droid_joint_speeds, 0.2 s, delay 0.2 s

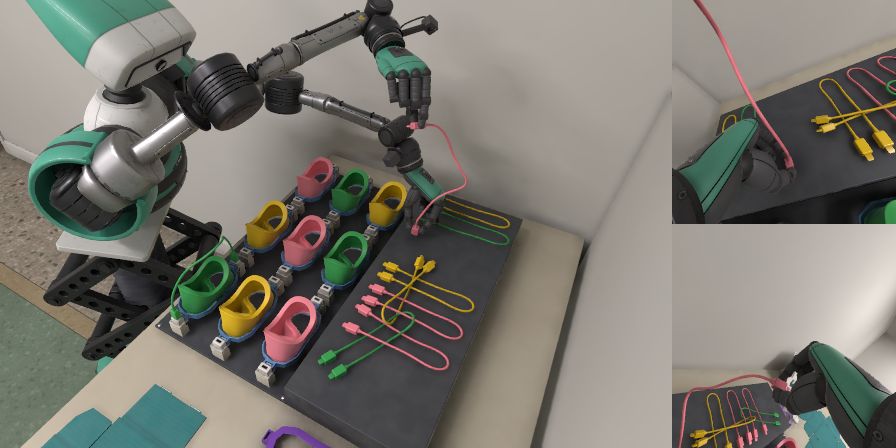R joints 137 -10 -123 41 75 -115 96, 631 -113 328, 14 -47 -87, 26 -83 49, 3, tips 16 35 124, 15 60 125, 7 45 62, -10 43 55, -22 42 51. L joints 94 8 -79 53 77 -58 28, 674 -68 31, -18 -21 -96, -92 37 9, 6, tips 15 -30 125, 16 -58 126, 6 -43 74, -10 -40 66, -21 -39 60. Torso joints 178. Base. Camera 482 -833 740, 1 74 -67, 100 -1 0

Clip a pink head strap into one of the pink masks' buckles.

[0.00, 0.00, 0.00, 0.00, 0.00, 0.00, 0.00, 1.00, 0.000, 0.000, 0.000, 0.000, 0.000, 0.000, 0.000, 0.000, 0.000, 0.000, 0.000, 0.000, 0.000, 0.000, 0.000, 0.07, 0.03, 0.06, 0.01, 0.03, -0.10, -0.03, 1.00, 0.001, -0.007, 0.001, 0.002, 0.013, -0.001, 0.000, -0.001, -0.012, 0.000, 0.000, -0.012, 0.002, -0.005, -0.012, 0.000, 0.000, 0.000, 0.00]
